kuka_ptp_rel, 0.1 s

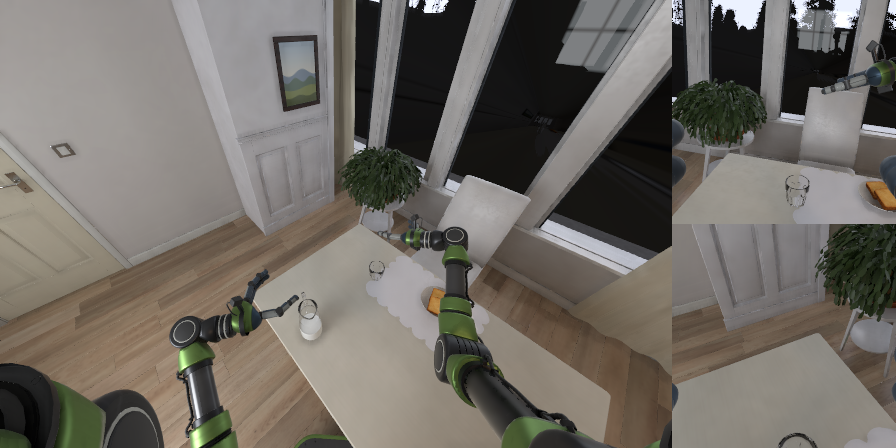R joints 13 30 75 68 -86 35, 784 -206 1188, 82 36 -44, 41 -91 1, 124, tips 0 -71 145, 12 70 146, -12 70 146. L joints 32 -12 118 95 -107 17, 476 194 1221, 82 -58 0, -58 -82 0, 112, tips 0 65 146, 12 -64 146, -12 -64 146. Torso joints 796. Camera 117 4 1808, 74 4 -67, 5 -100 0

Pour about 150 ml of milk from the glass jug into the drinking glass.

R: PTP_REL {A1 -0.04, A2 -0.08, A3 -0.26, A4 0.01, A5 0.17, A6 -0.31}
R: GRIP(123.9)
L: PTP_REL {A1 -0.03, A2 -0.04, A3 -0.31, A4 -0.12, A5 0.00, A6 -0.37}
L: GRIP(112.0)
SET_torso({t1 -9.0})
